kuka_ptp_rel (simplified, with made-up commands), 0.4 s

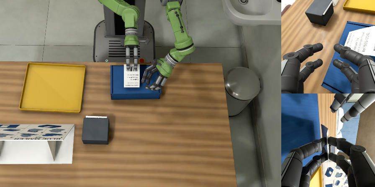R joints -42 -23 50 76 -33 -63 70, 572 40 971, 93 1 -37, 37 1 93, 0, tips 18 -6 146, 18 6 146, -18 6 146, -18 -5 146. L joints 8 3 62 38 71 -95 39, 669 115 979, 44 -61 -66, -89 -39 -22, 20, tips 18 18 147, 18 -18 147, -18 -19 146, -18 18 147. Torso joints 732. Base. Camera 1328 12 2399, -40 4 -92, 2 100 4

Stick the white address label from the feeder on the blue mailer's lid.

R: PTP_REL {A1 -0.45, A2 0.24, A3 -0.06, A4 -0.21, A5 -0.25, A6 -0.37, A7 0.48}
R: GRIP(0.4)
L: PTP_REL {A1 0.07, A2 -0.16, A3 0.12, A4 0.10, A5 0.09, A6 -0.09, A7 0.02}
L: GRIP(20.4)
